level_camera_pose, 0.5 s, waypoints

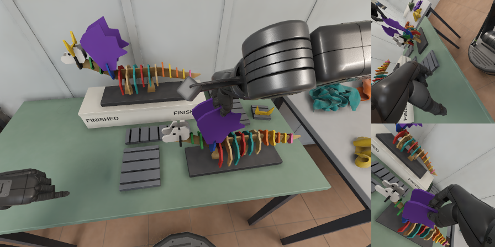R 90 289 300, 10 99 10, -20 -8 98, 0, tips 15 38 124, 23 54 126, 5 53 125, -10 42 56, -22 42 51. L -371 470 150, -4 96 26, -98 2 -19, 61, tips 15 6 125, 15 -96 127, 6 -44 74, -10 -40 66, -22 -39 60. Base. Head -8 47. Camera 1401, 0 75 66, 100 0 0
R522572325510599510480492598000t500500500i500500500m500500500r500500500l500500500 L407617288496596526402502481061t500500500i500500500m500500500r500500500l500500500 B500500500 E500500

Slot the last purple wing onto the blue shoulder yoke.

R522574324511599510480493598001t501521491i498489496m500489494r500499500 L407618288497597526402502481061i500497499l501500499
